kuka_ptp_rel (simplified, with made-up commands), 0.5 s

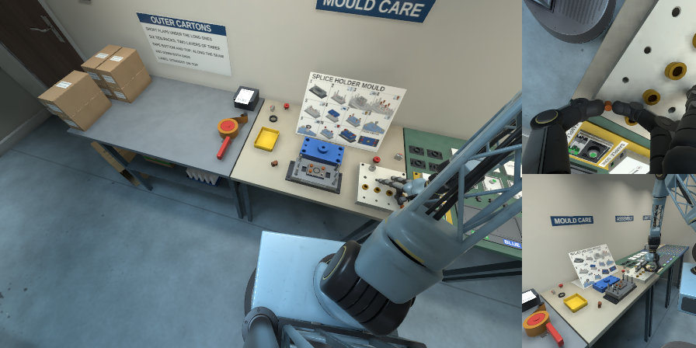R joints 31 30 -14 133 27 19 -89, 402 -321 3, 3 0 -100, 94 35 2, 11, tips 0 -19 157, 30 125 157, 0 15 160, -30 125 157. Torso joints 504. Base. Camera 7 213 788, 51 7 -86, 14 -99 0

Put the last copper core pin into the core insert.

PTP_REL {A1 -1.13, A2 -1.42, A3 -1.28, A4 0.04, A5 -1.01, A6 1.44, A7 1.00}
GRIP(0.0)
SET_thumb({thumb_x 0.0, thumb_y 7.6, thumb_z -3.0})
SET_index({index_x 0.0, index_y -10.5, index_z 8.1})
SET_middle({middle_x 0.0, middle_y -4.3, middle_z -4.1})
SET_ring({ring_x 0.0, ring_y -10.9, ring_z 8.3})
